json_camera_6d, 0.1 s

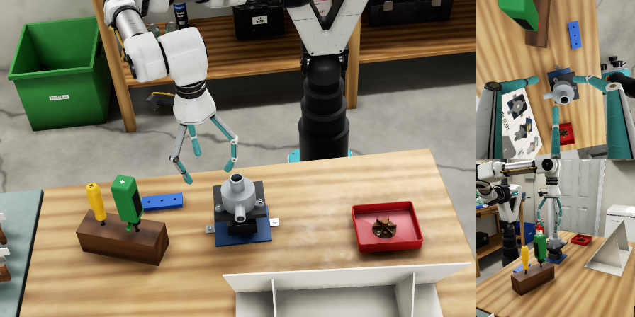R -71 16 1420, 9 72 68, 64 -57 52, 82, tips 0 -47 199, 41 24 199, -41 24 199. Camera 1198, -8 -72 -68
{"arm": {"position": [-0.071, 0.016, 1.420], "rotation": [-0.764, -0.389, 0.515, 0.639, -0.570, 0.516], "gripper": 0.082, "thumb": [0.000, -0.047, 0.199], "index": [0.041, 0.024, 0.199], "middle": [-0.041, 0.024, 0.199]}}

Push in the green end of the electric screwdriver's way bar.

{"arm": {"position": [-0.140, 0.021, 1.403], "rotation": [-0.860, -0.297, 0.415, 0.504, -0.624, 0.597], "gripper": 0.083, "thumb": [0.000, -0.047, 0.199], "index": [0.041, 0.024, 0.199], "middle": [-0.041, 0.024, 0.199]}}
